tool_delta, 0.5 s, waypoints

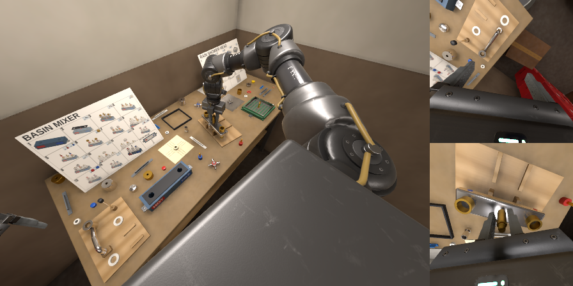R -6 555 592, 0 100 0, 91 0 -41, 27. L -455 410 -2, 0 100 0, -25 0 -97, 110. Base. Camera 642, 0 79 61, 100 0 0

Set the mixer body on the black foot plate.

R499501480500500500482 L500500500500500501500 B500500500
